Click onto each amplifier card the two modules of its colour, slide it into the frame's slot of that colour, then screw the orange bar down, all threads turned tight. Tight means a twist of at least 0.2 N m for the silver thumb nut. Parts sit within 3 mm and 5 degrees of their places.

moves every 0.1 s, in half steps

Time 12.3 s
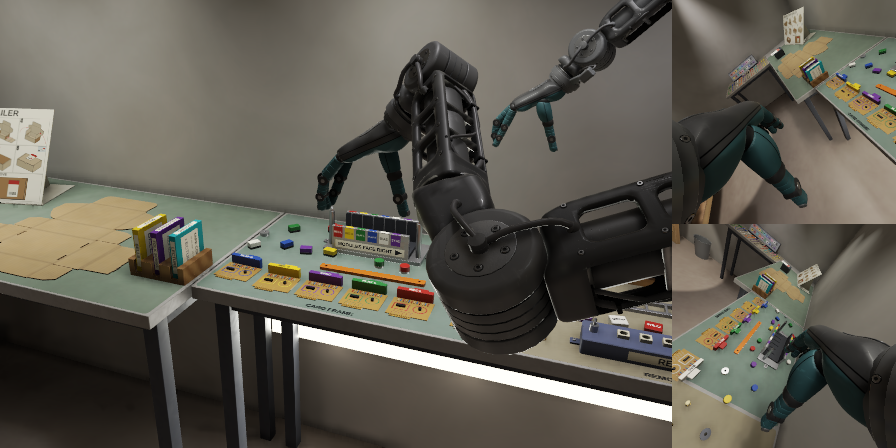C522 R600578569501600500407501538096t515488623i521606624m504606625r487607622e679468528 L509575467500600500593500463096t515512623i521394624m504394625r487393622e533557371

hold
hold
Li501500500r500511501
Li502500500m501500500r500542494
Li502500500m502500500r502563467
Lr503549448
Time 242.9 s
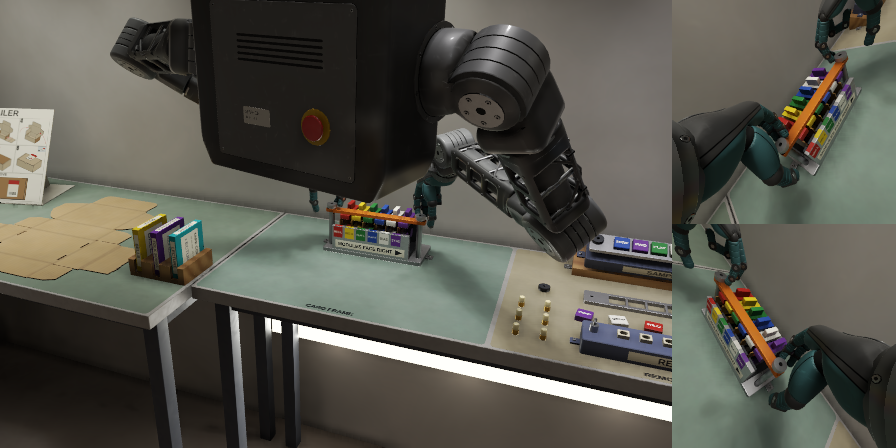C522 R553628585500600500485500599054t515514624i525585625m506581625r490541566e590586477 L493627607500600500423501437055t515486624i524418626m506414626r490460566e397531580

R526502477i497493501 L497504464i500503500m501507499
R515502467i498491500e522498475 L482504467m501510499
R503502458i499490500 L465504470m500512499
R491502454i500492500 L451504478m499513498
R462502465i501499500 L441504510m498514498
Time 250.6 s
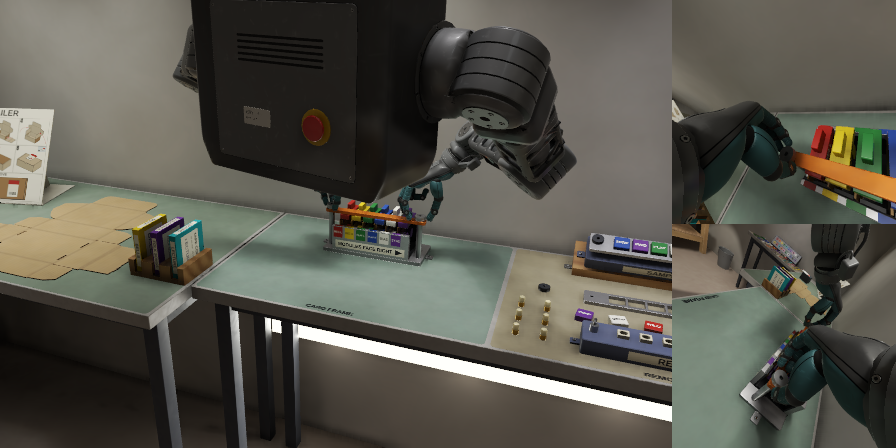C522 R549628590494600501402493517031t515524624i524570625m506570625r490540566e584569502 L495628612498600506539507408026t515476624i524435626m506434625r490460567e425543594

R501500497500508500500t500504500i500495500m500496500 L500498500t500503500i500492500m500493500
R499500498500510500500t500504500i500495500m500496500 L500500500i500499500m500499500
R500500500500510500500t500499500i500495500m500496500 L500502500500498500500
R500500500500510500500t500499500i500495500m500496500 Lm500501500
R500500500500510500500i500495500m500496500
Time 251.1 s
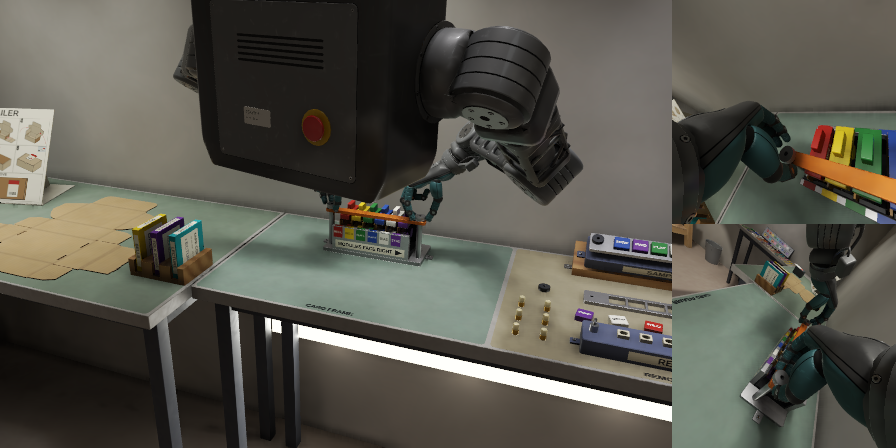C522 R549628590494600501403494525022t514525624i524562626m506563625r490540566e586571499 L495628612498600506540507408036t515479624i524428625m506428625r490460567e425543594

R500500500500510500500i500499500m500496501
R502502499500514500500m500496501
R502502499500516500500t501504499i499497499m500499499
R500500500500522500500t502517496i498490497m500493496r500501498
R500500500500526500500t503529490i497485495m499488493r500500497
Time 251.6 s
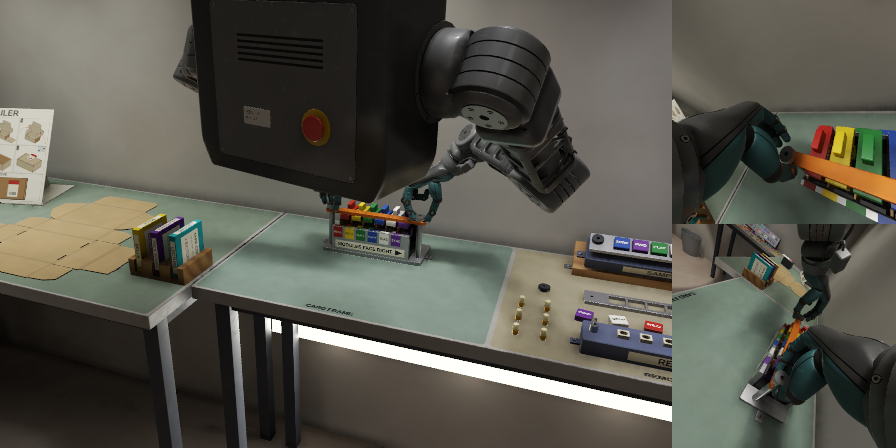C522 R549628590494600502407494537019t514527624i524560625m507561625r490540565e589573496 L495628612498600506540507408036t515479624i524428625m506428625r490460567e425543594

R500500500500532500500t504530489i497485494m499486493r500500497
R500500500500538500500t506531488i497484494m499485493r500500497
R500500500500540500500t507532487i497483493m499484492r500500497
R500500500501540502500r500500497
R500500500501532502500r500500497
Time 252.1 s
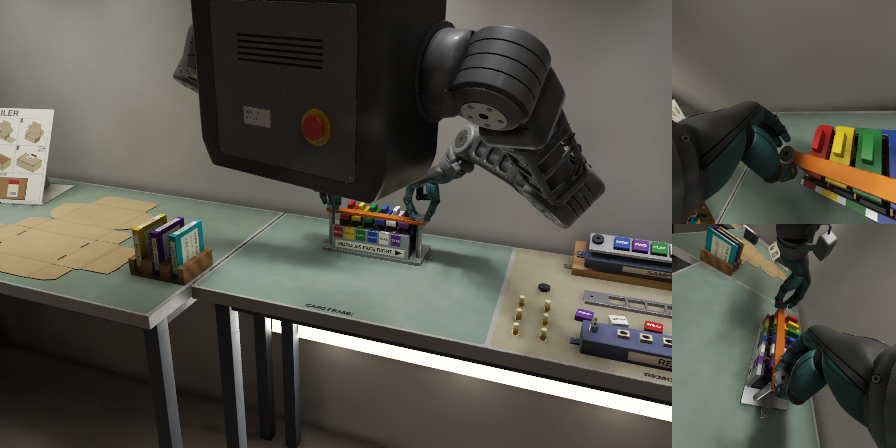C522 R549628590495600504423494564017t512528624i523559625m506561625r490540560e592577488 L495628612498600506540507408036t515479624i524428625m506428625r490460567e425543594

R500500500500524500500t508532487r500501497
R498500501500516500500
R500500500502514499500e507500493
R500500500502514499500t510532487r499501499
R500500500500498500500
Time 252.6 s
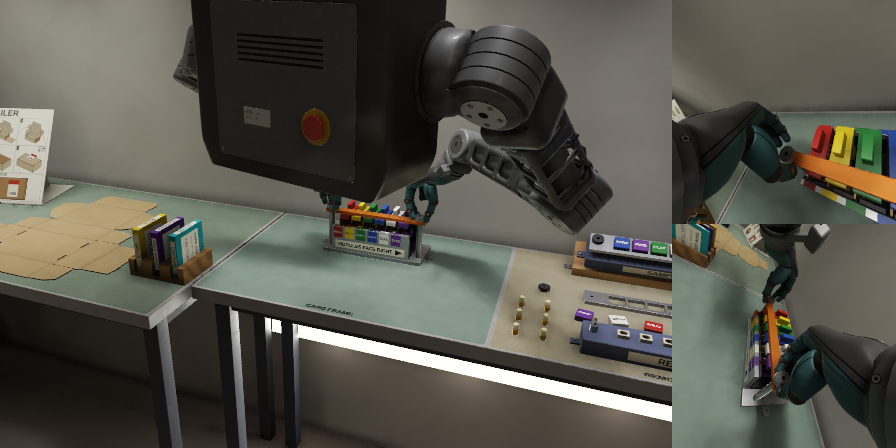C522 R548628590496600505434493575017t510529624i523559625m506561625r490542557e594578485 L495628612498600506540507408036t515479624i524428625m506428625r490460567e425543594

hold
Rt511532487r500501499
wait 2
Rt509528490i498485494m500486494
R500498500t504512497i499494498m500494498
Rt500499500i500501500m500501500
R498500501t500497500i499503500m499503500
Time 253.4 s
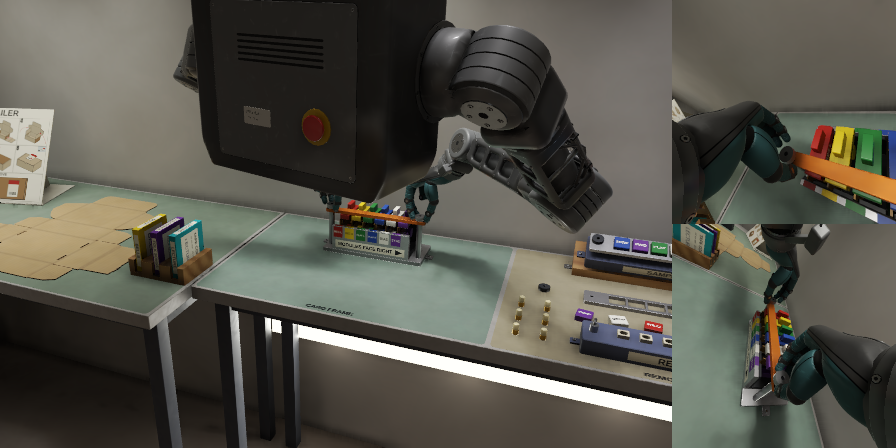C522 R549628590495600505432493573019t511527624i524560626m506562626r490543556e594578486 L495628612498600506540507408036t515479624i524428625m506428625r490460567e425543594

R501502502t500496500i499504500m500504500
R502500503500506500500t502492500i500512500m500509500r500498504
R501500502500528500500t503494500r500499505
R500500500500556500500t503498500i500506500r500499505e495526473
R499502498500574500500t502502500i500501500m501501500r500499506
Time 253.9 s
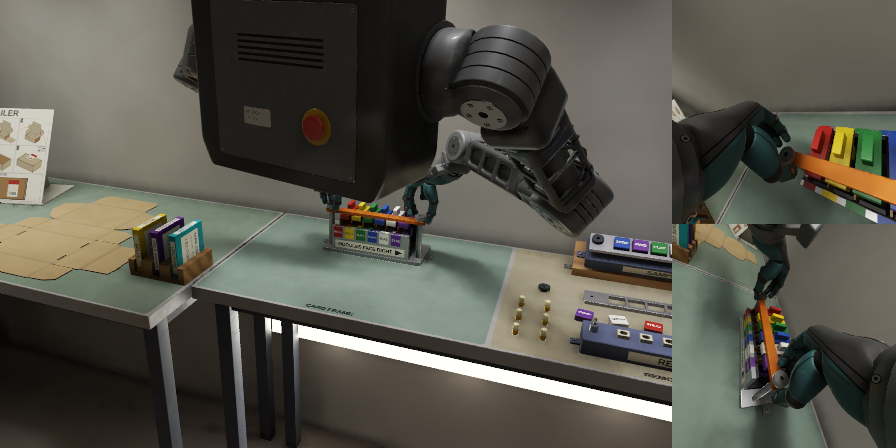C522 R549628590496600505446494584037t514520624i523572626m506572626r490542561e594580483 L495628612498600506540507408036t515479624i524428625m506428625r490460567e425543594

R500500500500574500500
R501498502500550500500r500499503
Rr500500502
R501500502502504499500
hold
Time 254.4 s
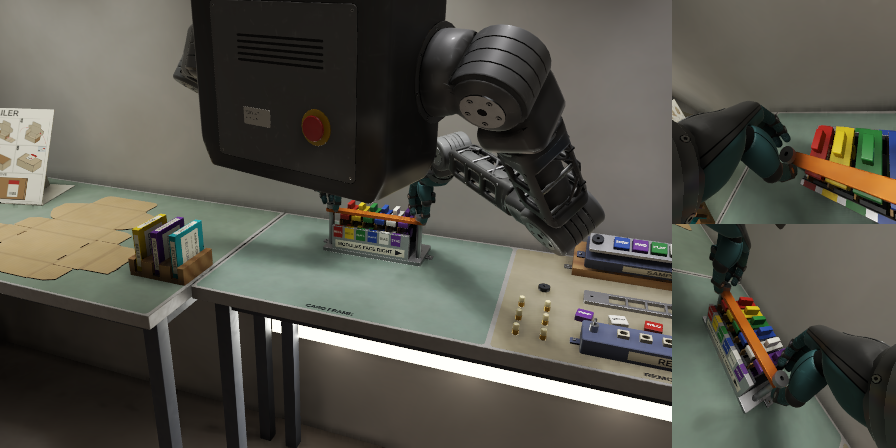C522 R549628590498600506479493598035t515522624i523572626m507572626r490540566e590585480 L495628612498600506540507408036t515479624i524428625m506428625r490460567e425543594

R499500498500500500500
hold
R500500500
hold
Lt500495500i500505500m500505500
L500500500500502500500
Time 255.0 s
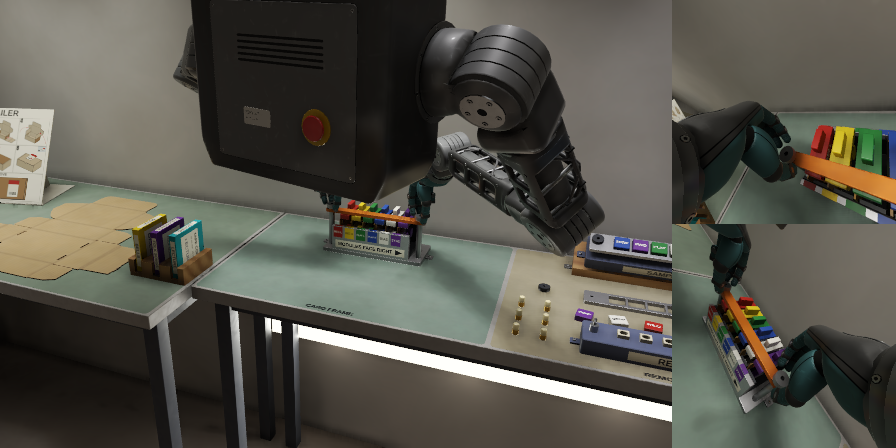C522 R549628590498600506479493598035t515522624i523572626m507572626r490540566e590585480 L495628612498600506540507408031t515476624i524430625m506431625r490460567e425543594

L500500500500506500500t500495500i500505500m500505500
L500500500500508500500t500496500i500505500m500505500
L500500500500510500500t500496500i500505500m500505500
L500500500500510500500t500501500i500505500m500505500
L498500501500510500500i500505500m500505500
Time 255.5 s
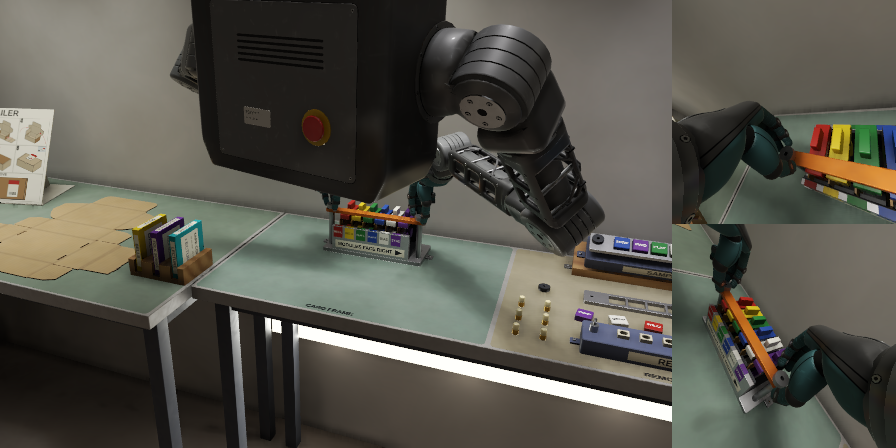C522 R549628590498600506479493598035t515522624i523572626m507572626r490540566e590585480 L495628612498600506533507406021t515474625i524438626m506437626r490460567e423543593

L498500501500510500500i500506500m500500499
L499500498500510500500t500490498i499503499m500503498r500500499
L501500497500514500500t502477493i498507496m500508496r500500497
L501500497500518500500t502473491i498510495m499511495
R500500500 L500500500500524500500t502476492i498512495r500500497
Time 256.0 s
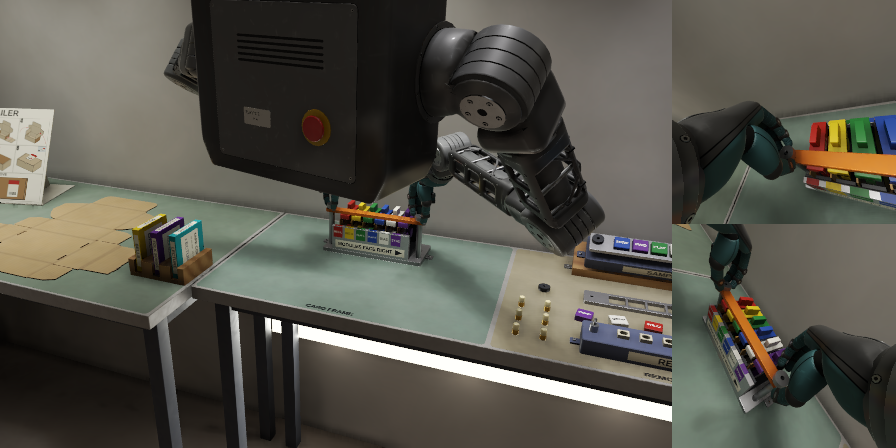C522 R549628590498600506479494598035t515522624i523572626m507572626r490540566e590585480 L495628612499600506521507402017t516470624i524438625m506439625r490460564e421542592

L501498502500528500500m499512495r500500497
L501498502500534500500t501477492i498513496r500500497
L501498502500538500500t501476491r500500497
L503498501500540500500t501475491r500500497
L503500501500540500500t501474491i497513495m500512495
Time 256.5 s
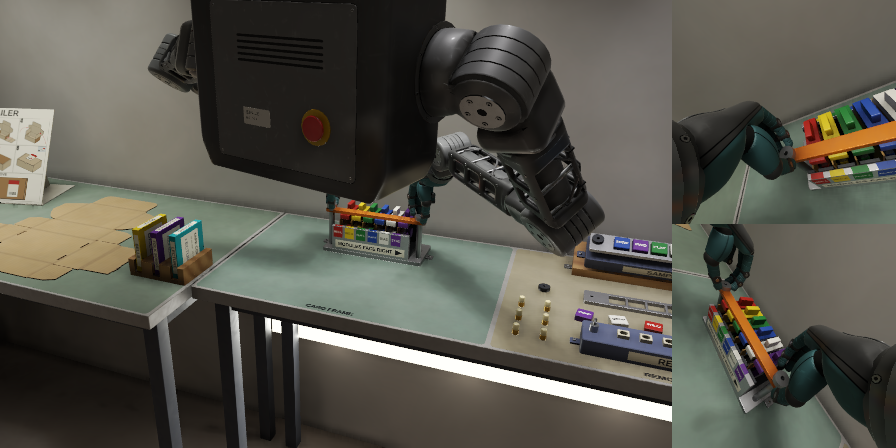C522 R549628590498600506479493598035t515522624i523572626m507572626r490540566e590585480 L495628612500600506490506401016t516471624i524439625m505439625r490460559e413539590

L502500499500540500500t501474490i497514495r500499498e468482487
L502498499499540498500t501473490r500499498
L502498499499540498500t501472489m500513494
L502500499501540497500t501471488i497515494r500499499
L502500499502540499500t501469487i497517493m500515493
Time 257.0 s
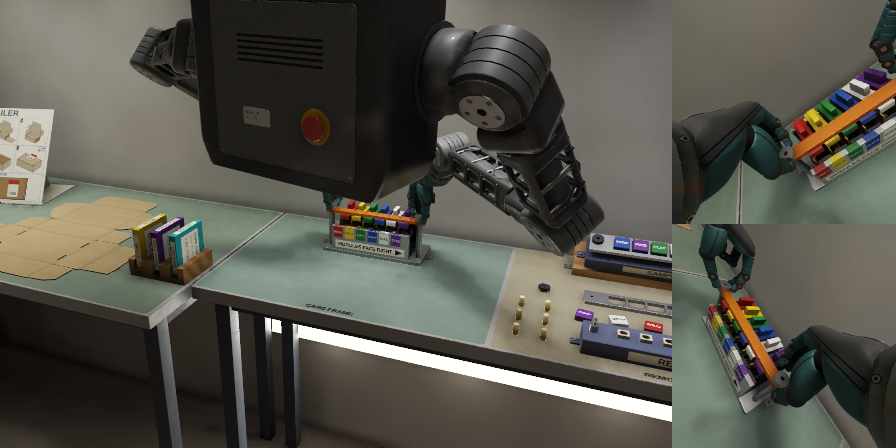C522 R549628590498600506479493598035t515522624i523572626m507572626r490540566e590585480 L495628612503600506457506410016t516470624i524439625m505439625r490458557e405536586

L502500499500540500500r500499499
L502498499500540500500r500499499
L503498498499538498500
L503500498499530498500
L503500498500520500500
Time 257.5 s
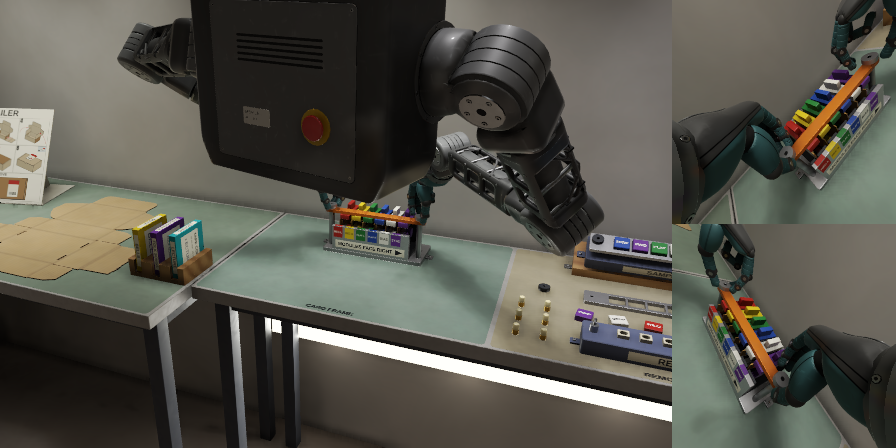C522 R549628590498600506479493598035t515522624i523572626m507572626r490540566e590585480 L495628612505600504432506427016t517471624i524439625m505440625r490457556e400534582

L503500498500516500500
L503500498500514500500
L502500496499514498500t498468487
L502500496499514498500
L502500496500514500500
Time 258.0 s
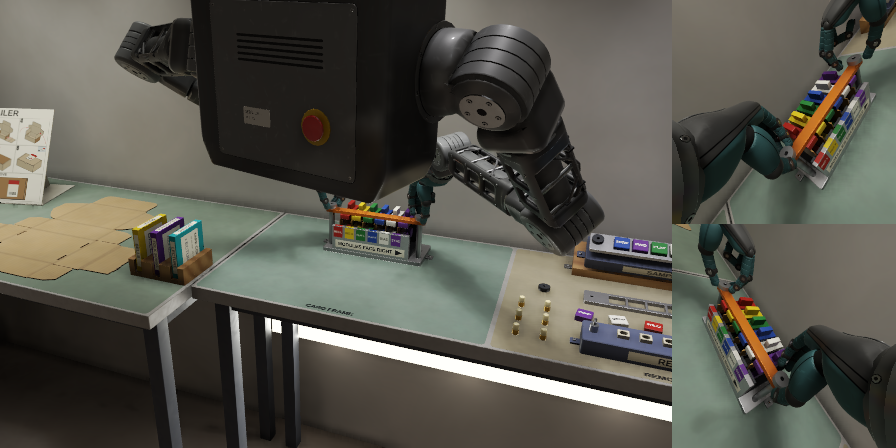C522 R549628590498600506479493598035t515522624i523572626m507572626r490540566e590585480 L495628612506600504424507435016t518471624i524439625m505440625r490457556e399533581

L502500496498514501500
L502500499500500500500
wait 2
Lt497468487
hold
Lt497470488i497516494m500513494
Lt498485495i498508497m500506497
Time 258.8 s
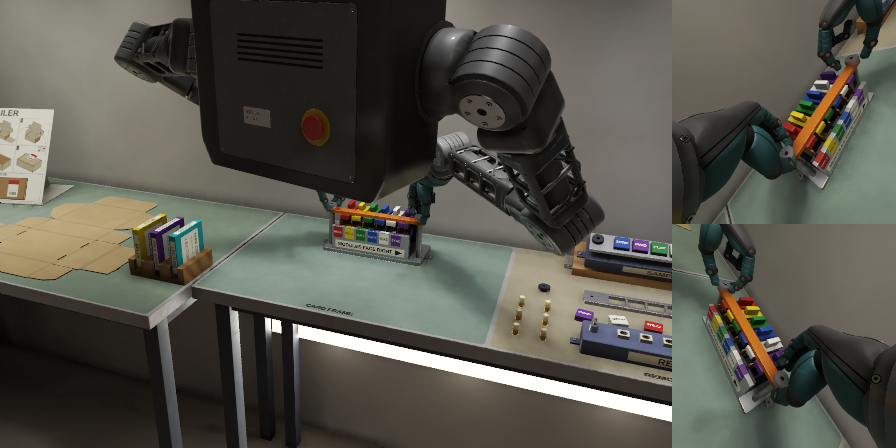C522 R549628590498600506479493598035t515522624i523572626m507572626r490540566e590585480 L495628612505600504423507436016t517471624i524439625m505440625r490457556e399533581

L502498499t500501500i500499500m500499500
Lt500502500i500498500m500498500
L502500499500500500500t500504500i500496500m500496500
L502502499500498500500t499508500i500490500m500490500r500501503
Lt498507500i500492500m501489500r500502506
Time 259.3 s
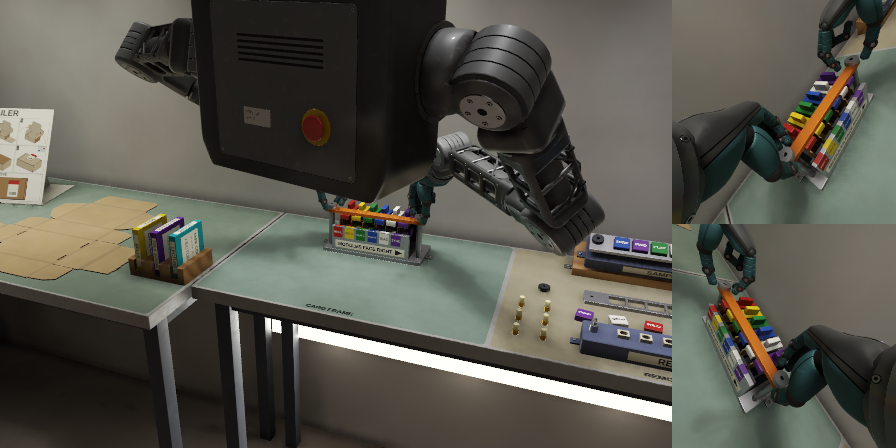C522 R549628590498600506479493598035t515522624i523572626m507572626r490540566e590585480 L496628611506600504424507436032t517478624i524431625m505432625r490458557e399533581

L500502500500480500500t498503500m501493500r500503507
L498500501500452500500t499499500m501498500r500501506
L500500500500430500500m500501500r500500504
L502500499500422500500
L502500499500422500500r500500502e556520534
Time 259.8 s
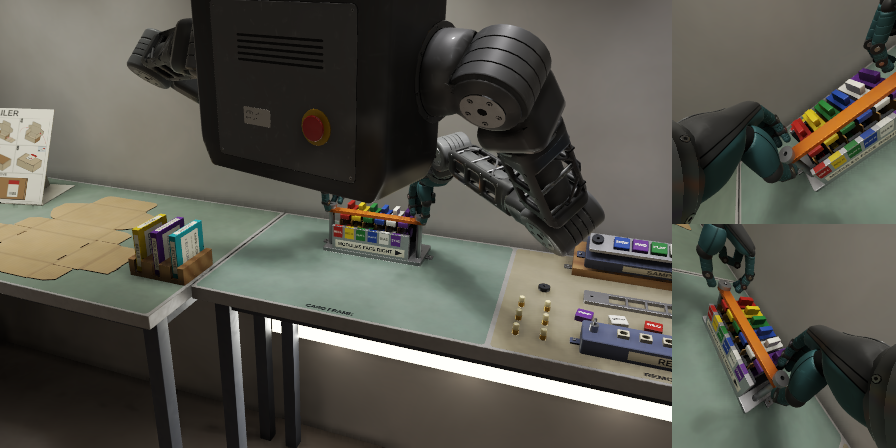C522 R549628590498600506479494598035t515522624i523572626m507572626r490540566e590585480 L496628612503600506462506408035t516479624i524428625m506428625r490460565e404536585

L500500500500422500500
L499498503501420502500
L500500500499420503500
L501500497500440500500
L500500500500470500500
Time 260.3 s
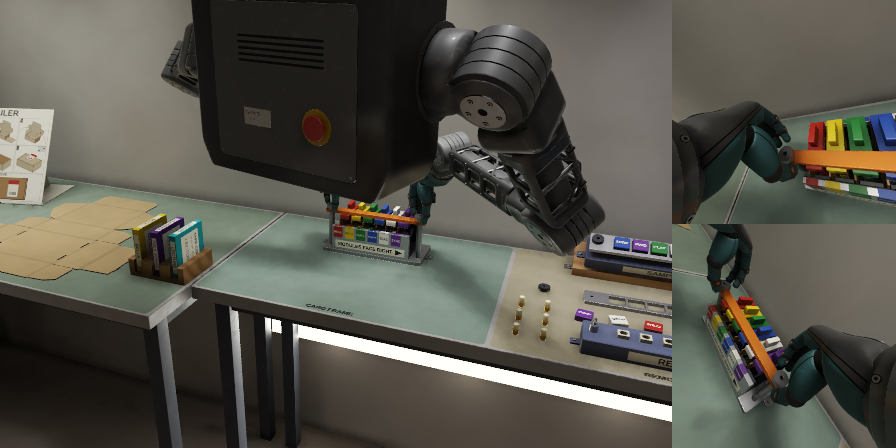C522 R549628590499600506479494598035t515522624i523572626m507572626r490540566e590585480 L496628612499600507521507402035t516479624i524428625m506428625r490460566e419543591

hold
L498502501
hold
hold
Lt499499500i500501500
L498500501501502502500t499495500i500505500m500504500
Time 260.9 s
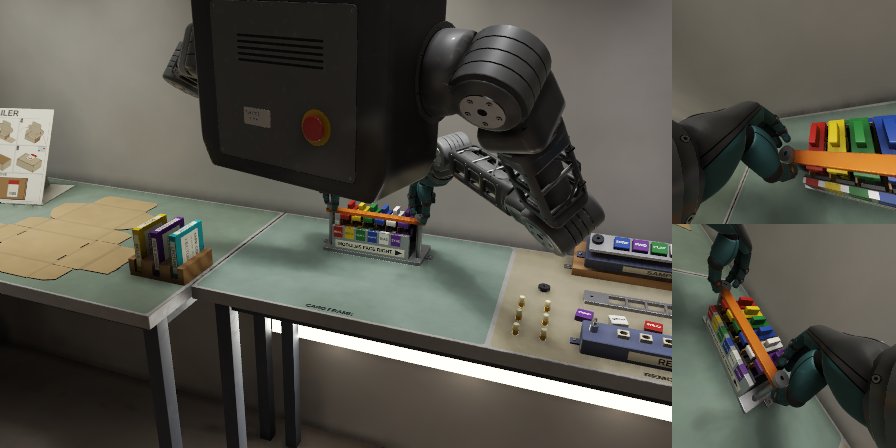C522 R549628590498600506479493598035t515522624i523572626m507572626r490540566e590585480 L495628612499600506522507403035t515478624i524429625m506428625r490460566e420543592

L498500501499504503500
L498498501498506501500t500496500i500505500m500504500
L498498501500506500500t500496500i500505500m500504500
L500500500500508500500t500496500i500505500m500504500
L500500500500510500500t500501500i500505500m500504500
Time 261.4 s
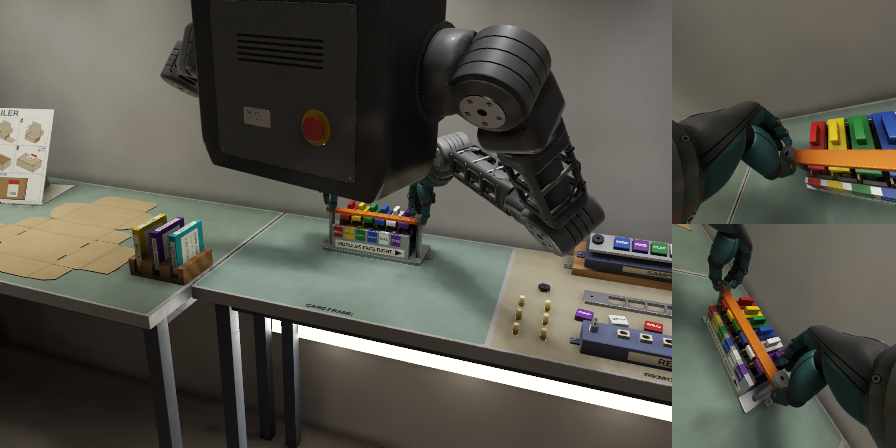C522 R549628590498600506479494598035t515522624i523572626m507572626r490540566e590585480 L495628612498600506517506402022t515473625i524436626m506435625r490460566e419543591

L501500502500510500500i500501500m500504500
L500500500500510500500m500505501
L500500500500512500500m500505500
L500500500500514500500t500492499i499505499m500502499r500500499
L501502497500516500500t501484496i498509497m500505496r500500497
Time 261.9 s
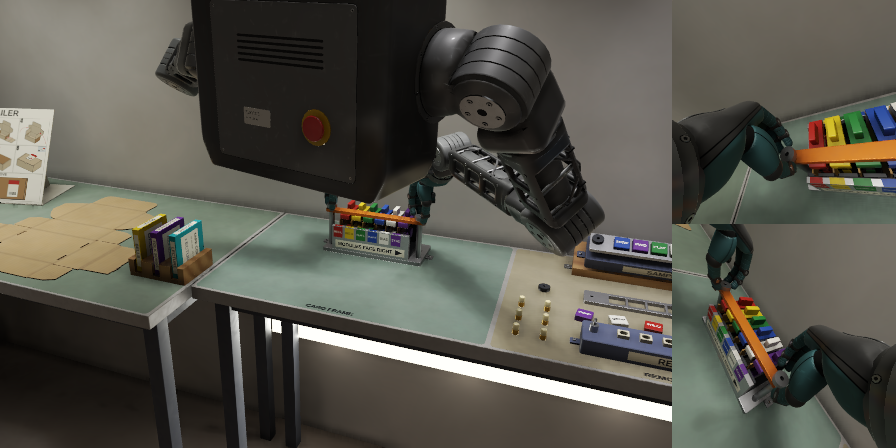C522 R549628590498600506479493598035t515522624i523572626m507572626r490540566e590585480 L495628612499600506507507400021t515475625i524438626m506439626r490460566e416542590

L501500497500518500500t502479494i498510497m500507496
L502500499499522498500t502478493i498512496m500509496r500500497e482486494
L502500499499524498500t502478492i498513495m500510495r500500497
L503500501500526500500t502478493r500500497
L503500501500526500500r500500497
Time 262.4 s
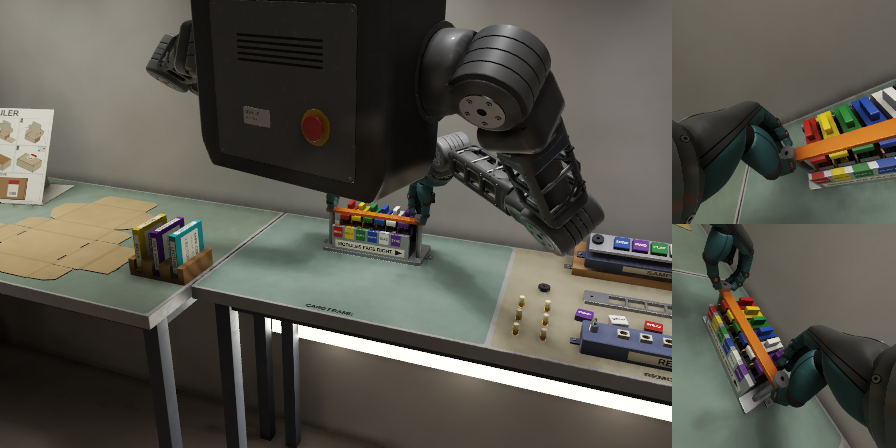C522 R549628590498600506479493598035t515522624i523572626m507572626r490540566e590585480 L495628612500600506489506401017t516471624i524439625m506440624r490460561e412539589

L503498501500526500500t500477492i498514495r500499497
L503498498499524498500t500473490i498515495m499511496
L503500498500526500500t500470488i497516494m499512495r500499498
L504500500500526500500t499469487i496517493m500513494r500499498
L504500500500526500500
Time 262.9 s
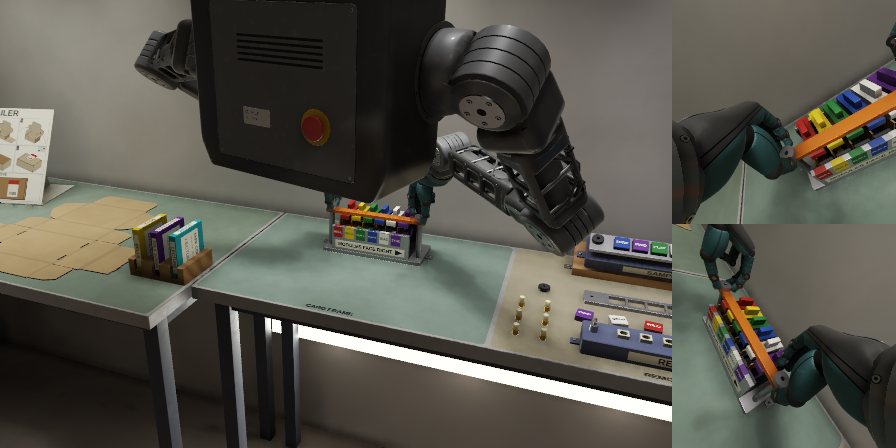C522 R549628590498600506479493598035t515522624i523572626m507572626r490540566e590585480 L495628612501600506467506406016t519471624i524439625m505441624r490458557e407537586

L504498500501524497500i497518493m500512494r500499499
L503498498501520497500
L503498498500514500500t496470487
L504500500500510500500
L504500500500510500500t494471488
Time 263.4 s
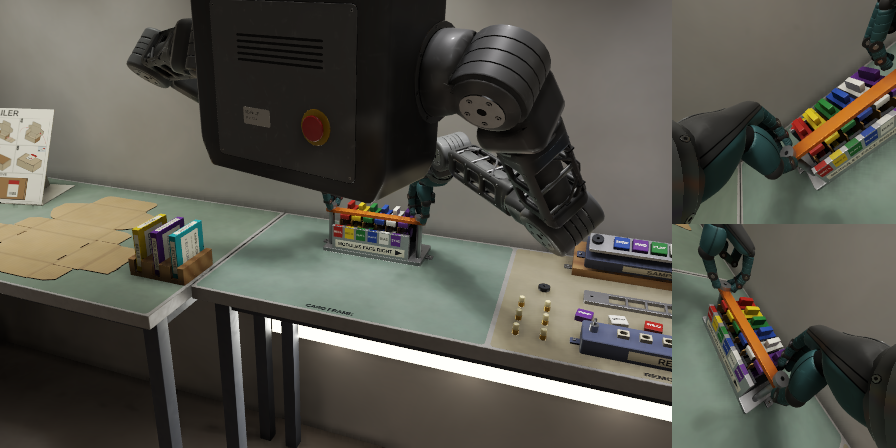C522 R549628590498600506479493598035t515522624i523572626m507572626r490540566e590585480 L495628612502600506454506411015t520470624i524438625m505441624r490457556e404536584

L504498500499510498500
L506498499499510498500
L505498497500508500500
L505498497500510500500t493470488m500511495
L505498497500510500500
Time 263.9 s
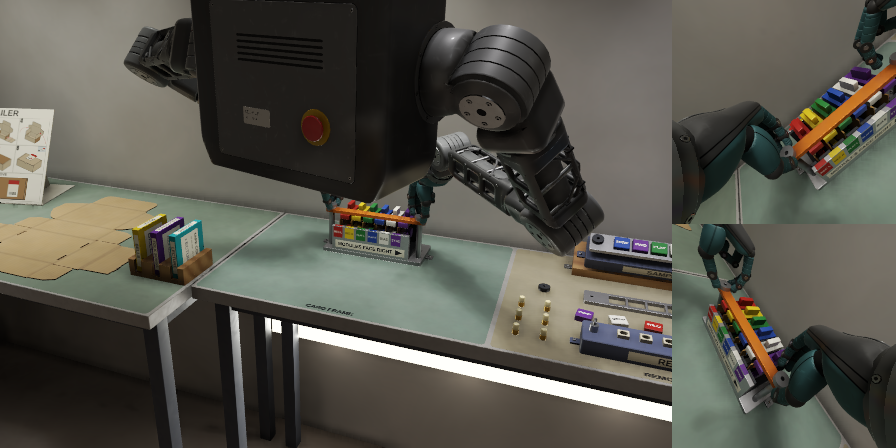C522 R549628590498600506479493598035t515522624i523572626m507572626r490540566e590585480 L495628612503600505448506415016t519470624i524438625m505441624r490457556e403535584

L503498498499510498500
L504500500500510500500t492471488
L504500500500510500500
L503500498500510500500
L503500498499510498500
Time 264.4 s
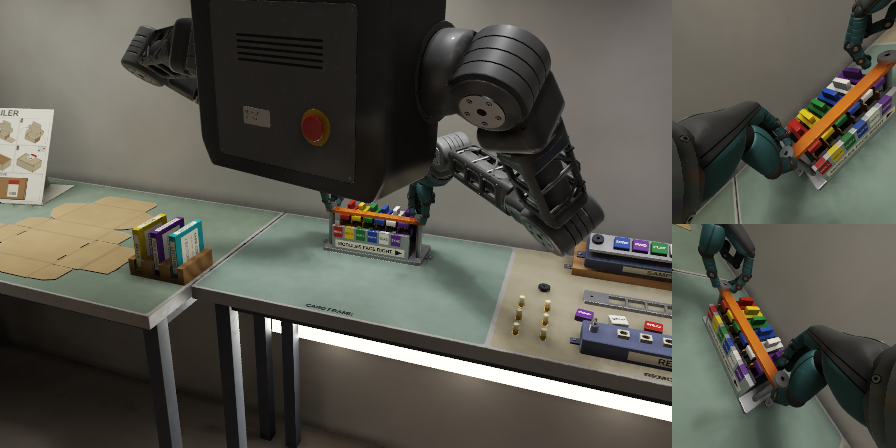C522 R549628590498600506479493598035t515522624i523572626m507572626r490540566e590585480 L495628612503600505442506419016t518470624i524438625m504441624r490457556e401535583

L503500498500510500500t491470487m501511495
L503500498500510500500
L504500500500510500500
L503500501500510500500
L503498501500510500500t491471487i497516493m501513493
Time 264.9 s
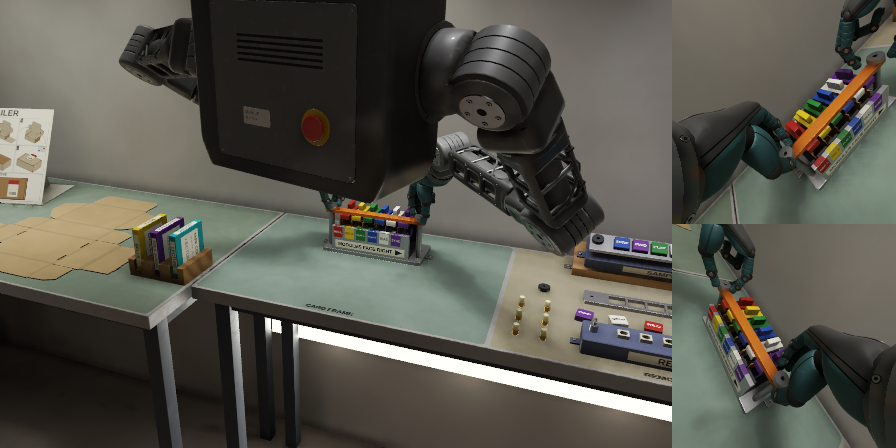C522 R549628590498600506479493598035t515522624i523572626m507572626r490540566e590585480 L496628611504600505436506423015t517470624i524440625m504440625r490457556e401534582

L503500501500510500500
L501500502500510500500
L499500503500498500500
Li498511496m501517493
hold
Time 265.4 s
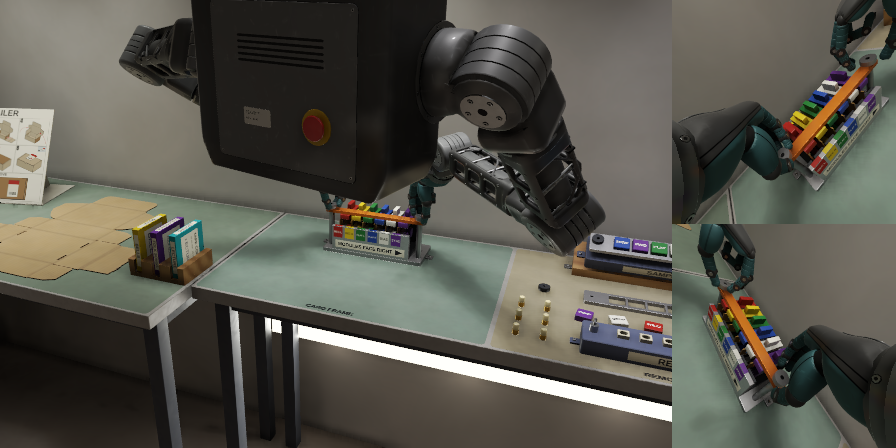C522 R549628590498600506479494598035t515522624i523572626m507572626r490540566e590585480 L497628611504600504434506425015t513470624i523443624m506437626r490457556e401535582

hold
hold
L492498510503510501500
L490498511503518501500
L490498511503524501500
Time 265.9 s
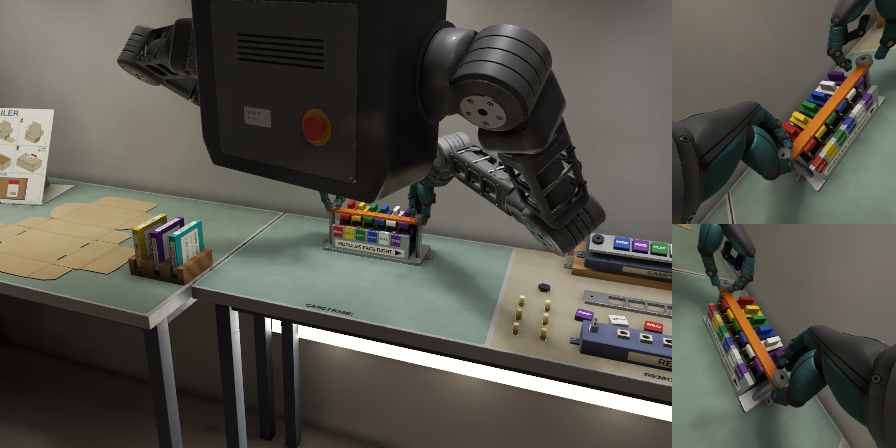C522 R549628590498600506479494598035t515522624i523572626m507572626r490540566e590585480 L496628611505600504430507429015t514470624i523443624m507437626r490457556e400534582

L490498511501524502500
L490498511501518502500
hold
Lt495472488i499508497m498518491
hold
L491498515
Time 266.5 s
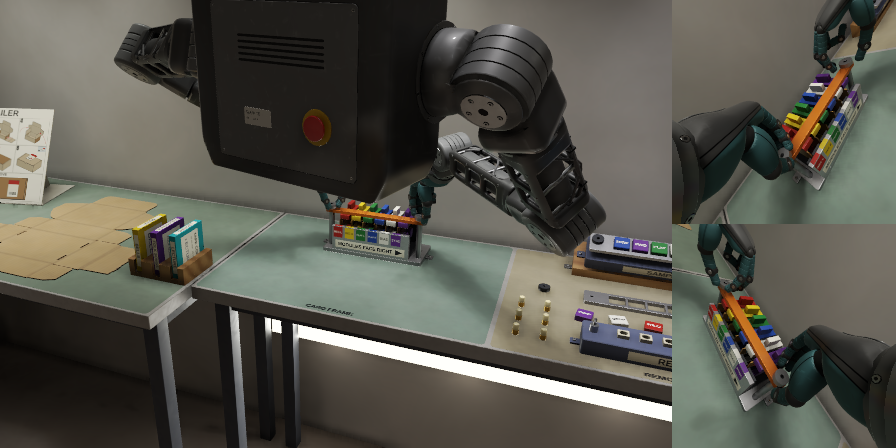C522 R549628590499600506479494598035t515522624i523572626m507572626r490540566e590585480 L497628610506600503422507438013t515469623i524445624m508437626r490457556e399533581

Rt500504501i500495500m500494500 L491498512t496486495i499504498m498510496
R497498507500504500500 L494496509501500502500t499500500i499500500m499500500
R495498508500506500500t500505500i500494500m500494500 L494496506t500502500i500497500m500498500
R496498505500508500500t500506500i500494500m500494500 L494494506t499504500i500496500m501496500
R498500501500508500500t500502500i500494500m500494500 L496492505t499509500i501487501m501490499r500501502
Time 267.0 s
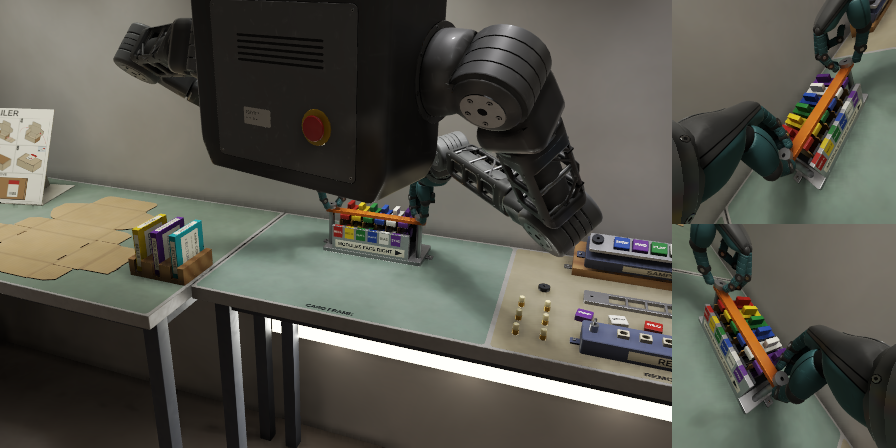C522 R549628590499600506483494598023t514525625i524563626m507563626r490540566e589585480 L496627611505600504422507438022t515473624i524440624m508433626r490457556e398533581

R498500501502508499500i500494500m500494500 L496486505t499518500i500477501m500484499r500501505
R499500503502510499500t501501499i500494499m500499499 L487478498t500512500m499489499r500502506
R498500501500510500500i500494500 L469468491t500505500i499491500r500502506
R497500499500512500500t502511498i500497499m499495498 L445456482i500499500m499500500r500501505
R499500498500512500500t503523494i498492496m499489496r500500497 L423444477m499501500
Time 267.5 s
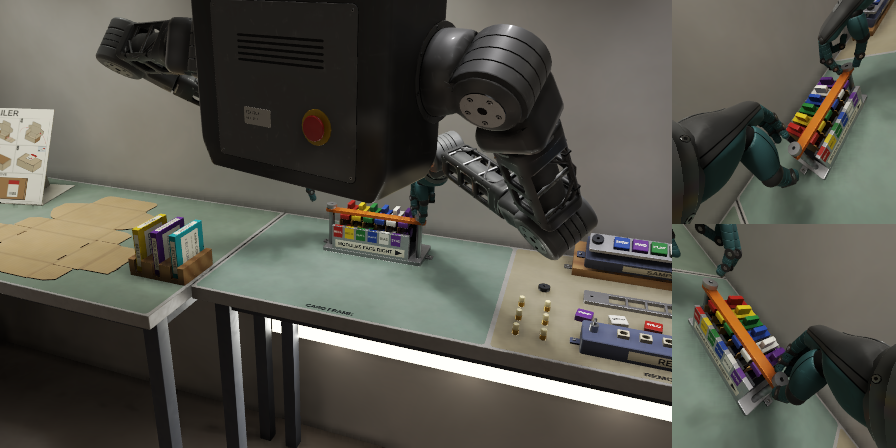C522 R549628591500600507492493599019t514525625i524559626m506560625r490540566e587587480 L489619609505600504422507438051t514486624i524420625m507420625r490460565e392530575

R499500498501516502500t503524493i498491496 L420442476
R498500501501518502500t503526492i498489496m500489495r500500497 L434448480
R498500501500520500500t504528491i498487495m499487494r500500497 L457466487
R498500501499522498500t505531489i497486495m499485493 L480484494
R498500501500524500500t506534487i496485494m499483492r500500497
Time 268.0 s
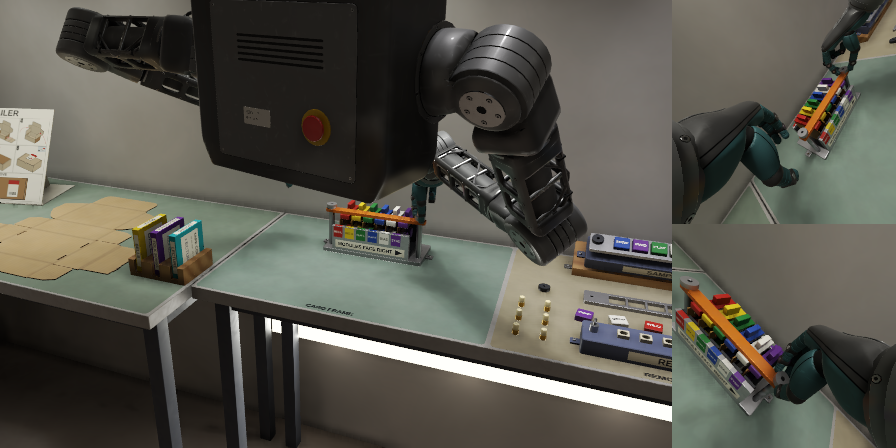C522 R548628590501600507509493599016t511527624i524558625m506560625r490541561e583589480 L477610605506600504422507438050t514486624i524421625m506421625r490460566e379525559

R499498503500526500500t507534487r500501497
R498500501500526500500t509535486i497485493m499482491 L500500500
R498500501500526500500r500501497
R501498502500526500500
R499498503500524500500t513534486r500501498
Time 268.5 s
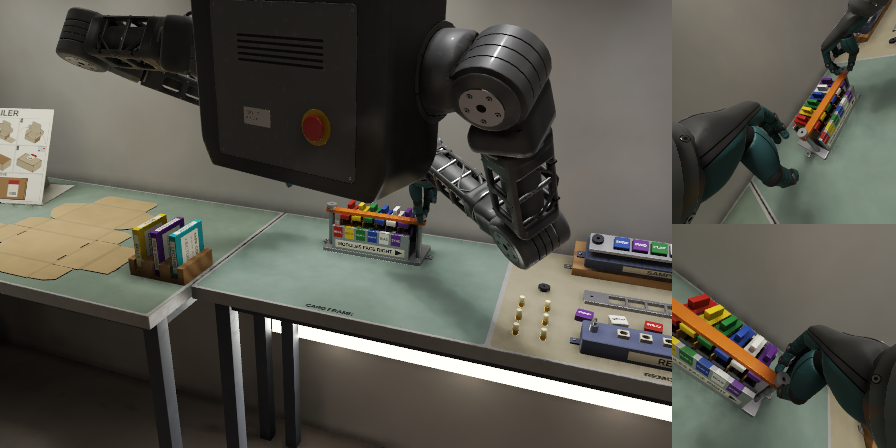C522 R548628591502600506530494595015t508528624i523556625m503560625r490542557e577591481 L477610605505600504422507438050t514486624i524421625m506421625r490460566e379525559

R499498503500522500500
R501498502500516500500
R499498503502512499500
R498498501502510499500t515534486m502481490r500501500
R498498501500508500500
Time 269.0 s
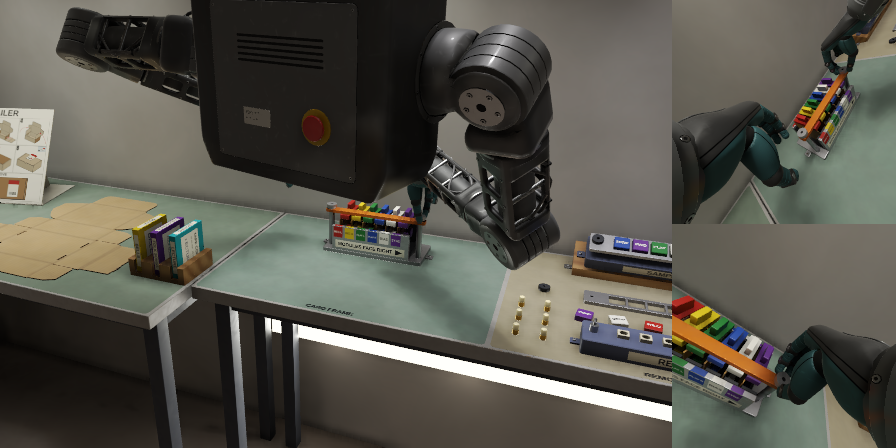C522 R548628591503600506541493591015t508528624i524557625m507561626r490543556e574592482 L477610605505600504422507438050t514486624i524421625m506421625r490460566e379525559

R498498501500508500500
R497498502500508500500
R496498500500510500500t515535486 L498500501
R495498503500508500500
R495500503500508500500t516535485m495480489
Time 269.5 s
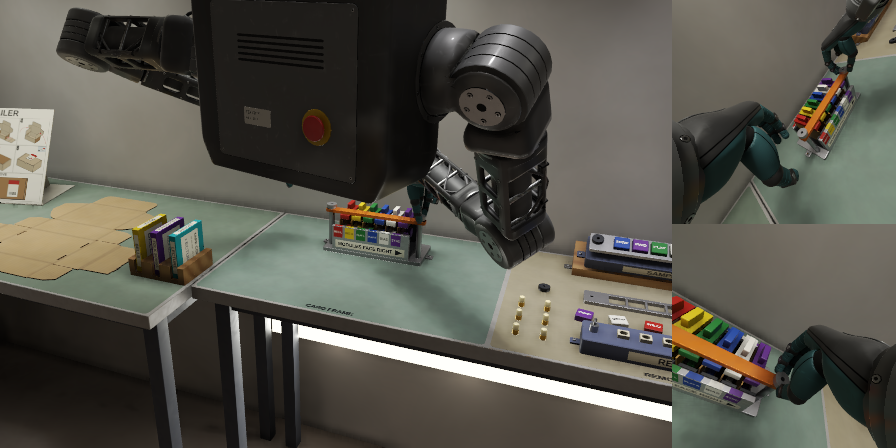C522 R549628591504600506547493588016t509527624i524557625m510560626r490544556e572592483 L477610605505600504422507438050t514486624i524421625m506421625r490460566e379525559

R494498501501508502500
R494498501501510502500t518536485
R494498501500510500500
R494498501500508500500
R494498501500508500500t519536485m495479488e497496507
